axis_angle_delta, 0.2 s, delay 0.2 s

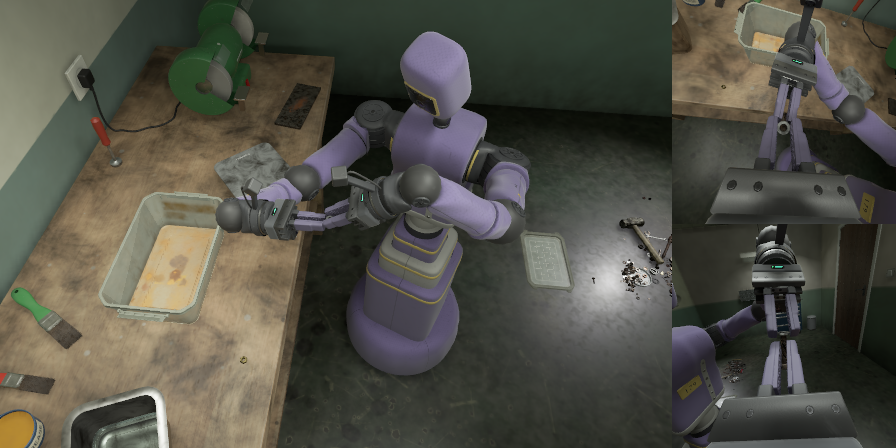R 450 -85 246, -25 95 20, 97 25 1, 6. L 445 -61 270, 25 -74 -62, -92 -39 10, 14. Camera 902 203 924, -54 -30 -79, -49 87 0

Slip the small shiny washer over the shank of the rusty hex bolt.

right position: 0.0 0.0 0.1; rotation: 0.95 0.23 -0.19 0.5; gripper: 0.0
left position: -0.3 0.3 -0.4; rotation: -0.92 -0.39 0.10 15.8; gripper: 0.0
